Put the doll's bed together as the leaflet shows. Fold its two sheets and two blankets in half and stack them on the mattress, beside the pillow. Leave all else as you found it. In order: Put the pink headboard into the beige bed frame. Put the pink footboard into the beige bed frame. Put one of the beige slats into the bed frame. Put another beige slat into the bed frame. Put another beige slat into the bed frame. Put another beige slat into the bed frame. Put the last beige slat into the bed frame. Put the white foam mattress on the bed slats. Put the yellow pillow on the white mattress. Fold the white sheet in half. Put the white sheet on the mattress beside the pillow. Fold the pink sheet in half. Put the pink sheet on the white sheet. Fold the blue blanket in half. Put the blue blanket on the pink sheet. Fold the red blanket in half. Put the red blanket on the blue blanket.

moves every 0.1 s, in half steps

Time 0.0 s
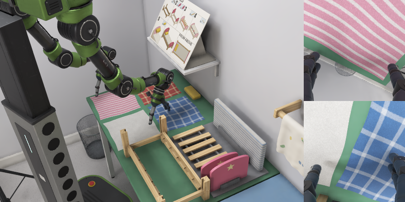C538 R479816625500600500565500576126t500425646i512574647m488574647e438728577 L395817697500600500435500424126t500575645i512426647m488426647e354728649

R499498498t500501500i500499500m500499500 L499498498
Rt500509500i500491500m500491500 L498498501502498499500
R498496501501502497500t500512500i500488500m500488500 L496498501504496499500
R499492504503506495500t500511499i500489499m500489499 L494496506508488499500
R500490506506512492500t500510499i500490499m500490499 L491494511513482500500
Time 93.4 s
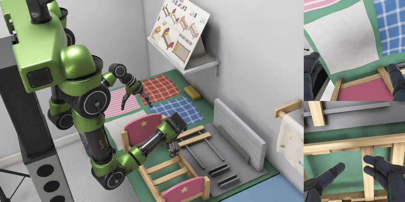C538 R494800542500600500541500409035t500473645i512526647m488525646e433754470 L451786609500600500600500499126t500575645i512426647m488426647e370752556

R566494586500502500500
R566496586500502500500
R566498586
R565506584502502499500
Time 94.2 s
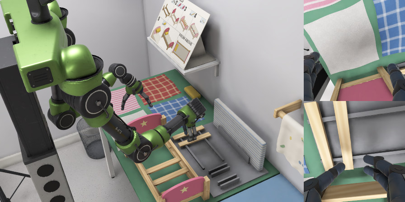C538 R517806569499600499539500408035t500473645i512526647m488525646e459746493 L451786609500600500600500499126t500575645i512426647m488426647e370752556

R552542555
R538532540
R526522527
hold
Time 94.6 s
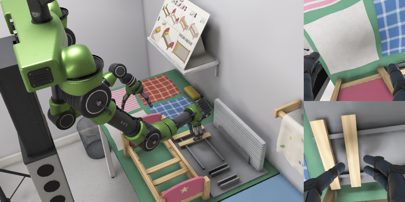C538 R524811576499600500539500408035t500473645i512526647m488525646e468739502 L451786609500600500600500499126t500575645i512426647m488426647e370752555

R504504505
hold
hold
hold
R499508498
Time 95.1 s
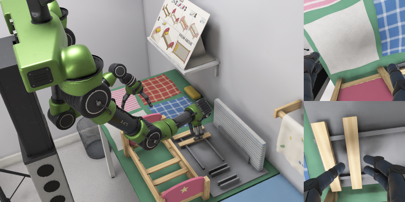C538 R524812576500600500539500408035t500473645i512526647m488525646e469738503 L451786609500600500600500499126t500575645i512426647m488426647e370752555

R499520498
R499532498
R497536499
R497532499
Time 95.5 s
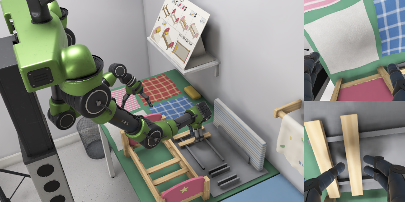C538 R524817576500600500539500408035t500473645i512526647m488525646e470737504 L451786609500600500600500499126t500575645i512426647m488426647e370752555

R497524499
hold
hold
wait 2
Rt500505500i500495500m500495500
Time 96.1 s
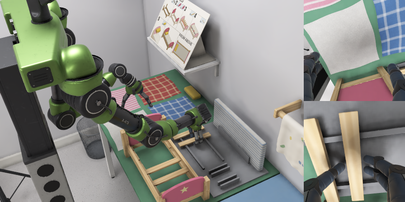C538 R524819576500600500539500408035t500473645i512526647m488525646e471737504 L451786609500600500600500499126t500575645i512426647m488426647e370752555

hold
Rt500505500i500495500
Rt500505500i500494500m500495500
Rt500499500i500494500m500501500
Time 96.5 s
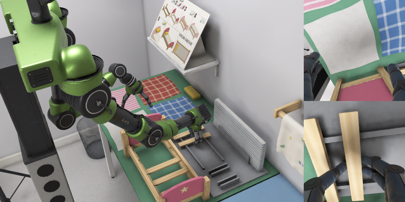C538 R524819576500600500539500408025t500478646i512520647m488521647e471737504 L451786609500600500600500499126t500575645i512426647m488426647e370752555

Rt500503499i500497499m500498499
Rt500507497i500496497m500495498
Rt500512496i500493497m500492498
hold
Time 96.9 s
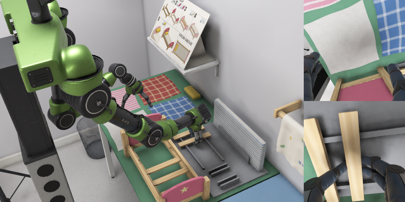C538 R524819576500600500539500408024t500479645i512520646m488520646e471737504 L451786609500600500600500499126t500575645i512426647m488426647e370752555

hold
R499490498
R499480498i500491497
R497458499
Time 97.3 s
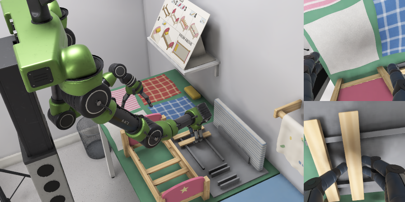C538 R524818577500600500539500408023t500480645i512520646m488520646e470737504 L451786609500600500600500499126t500575645i512426647m488426647e370752555

R497440497
R492424494
R485420488
R470430478
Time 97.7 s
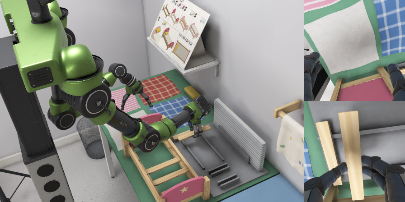C538 R523806576500600500539500408023t500480645i512520646m488520646e467740501 L451786609500600500600500499126t500575645i512426647m488426647e370752555

R453448467
R434468454
R423482445500498500500
R417492439
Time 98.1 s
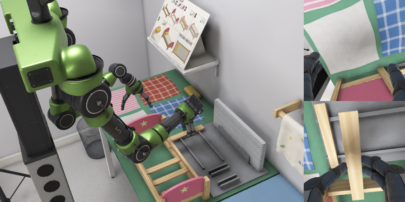C538 R512800568500600500540500408023t500480645i512520646m488520646e458746493 L451786609500600500600500499126t500575645i512426647m488426647e370752555

R414496438
R414498438498498501500
R412498438
R412498438
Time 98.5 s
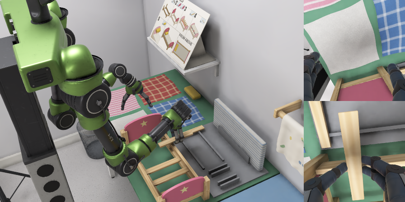C538 R498800558501600500541500409023t500480645i512520646m488520646e446752482 L451786609500600500600500499126t500575645i512426647m488426647e370752556

R412498438501498502500
R414502438t500509497m500491497
R415506440500498500500
R423514445500498500500
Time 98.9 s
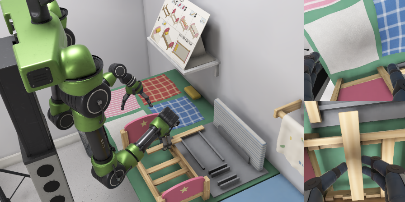C538 R483801548501600500542500409023t500480645i512520646m488520646e434754470 L451786609500600500600500499126t500575645i512426647m488426647e370752556

R434520452
R451520466
R467516477
R481510487
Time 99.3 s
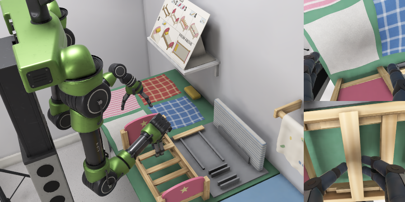C538 R475804543500600500542500409023t500480645i512520646m488520646e426754462 L451786609500600500600500499126t500575645i512426647m488426647e370752556

hold
hold
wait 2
R500502500
R500508500
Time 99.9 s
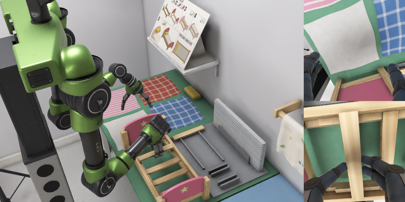C538 R475804543500600500542500409023t500480645i512520646m488520646e425754461 L451786609500600500600500499126t500575645i512426647m488426647e370752556

R501512502
R500514500
R500514500
R500512500
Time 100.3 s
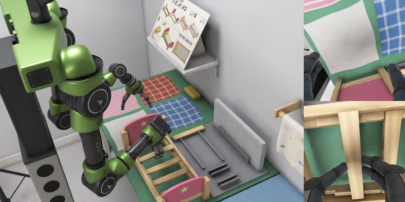C538 R475807543500600500542500409023t500480645i512520646m488520646e426754462 L451786609500600500600500499126t500575645i512426647m488426647e370752556

R500512500
R500512500
R499512498
R499498498
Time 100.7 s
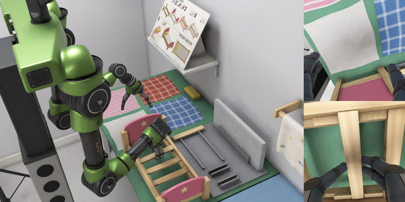C538 R475809543500600500542500409023t500479645i512520646m488520646e426754462 L451786609500600500600500499126t500575645i512426647m488426647e370752556

hold
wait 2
Ri500493498
hold
hold
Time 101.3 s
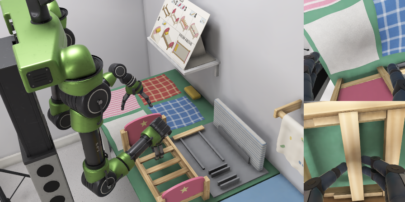C538 R475808543500600500542500409023t500479645i512520646m488520646e426754462 L451786609500600500600500499126t500575645i512426647m488426647e370752556

R498500501
R497504499
R497506499
R497508499
R497506499
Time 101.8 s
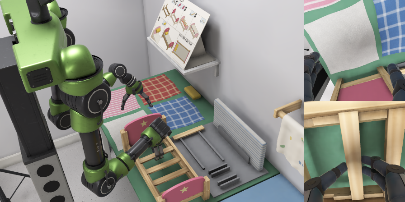C538 R475809543500600500542500409023t500479645i512520646m488520646e426754462 L451786609500600500600500499126t500575645i512426647m488426647e370752556

R497506499
R497504499
hold
hold
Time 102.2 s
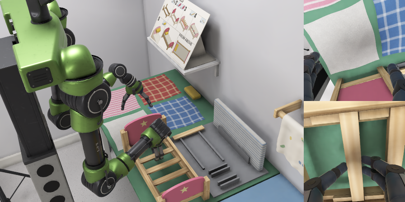C538 R475810543500600500542500409023t500479645i512520646m488520646e426754461 L451786609500600500600500499126t500575645i512426647m488426647e370752556

R499500498
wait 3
Rt500507498i500493498m500493498
Rt500503499i500497499m500497499
Rt500499500i500501500m500501500
Rt500498500i500502500m500502500
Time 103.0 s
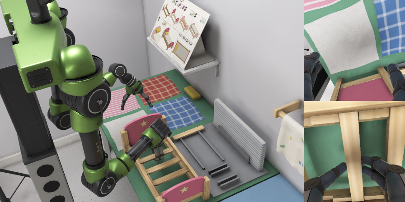C538 R475810543500600500542500409025t500478645i512520646m488520646e426754461 L451786609500600500600500499126t500575645i512426647m488426647e370752556

Rt500497500i500503500m500503500
Rt500497500i500504500m500504500
hold
Rt500498500i500503500
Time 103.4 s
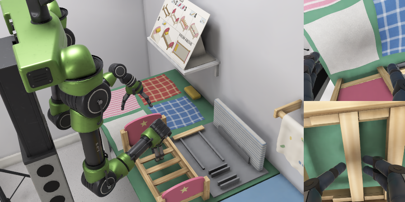C538 R475810543500600500542500409032t500475645i512524646m488524646e426754461 L451786609500600500600500499126t500575645i512426647m488426647e370752556

Rm500502500
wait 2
R501492502t500499500
R503482508
R509466516
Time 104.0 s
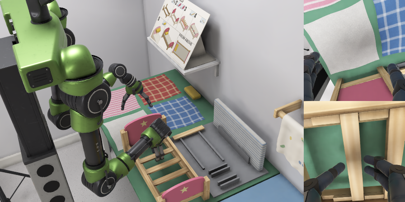C538 R475809543500600500542500409036t500473645i512526647m488526646e426754462 L451786609500600500600500499126t500575645i512426647m488426647e370752556

R517456526
R531454542
R543460555501500502500
R556470568503498501500
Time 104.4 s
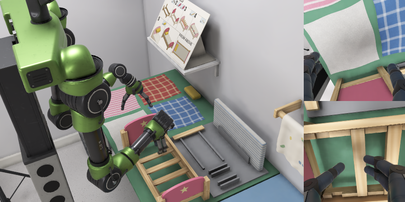C538 R480802549500600500542500409036t500473645i512526647m488526646e431754468 L451786609500600500600500499126t500575645i512426647m488426647e370752556

R563482576
R568490579503500501500
R569494581505500503500
R569496581
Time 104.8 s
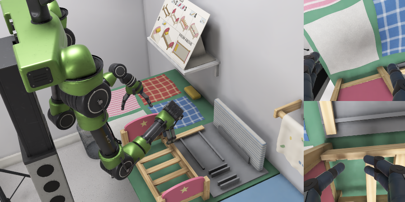C538 R491800563499600502542502409036t500473645i512526647m488526646e442752481 L451786609500600500600500499126t500575645i512426647m488426647e370752556

R569500581
R570506578504500501500
R568516579
R566530573
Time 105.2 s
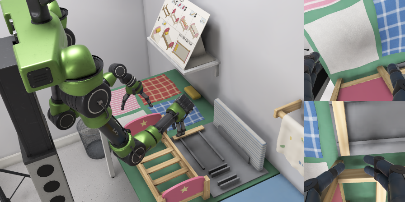C538 R503801576498600504543505410036t500473645i512526647m488526646e454747494 L451786609500600500600500499126t500575645i512426647m488426647e370752556

R564540567
R560544560
R552542550
R538532538
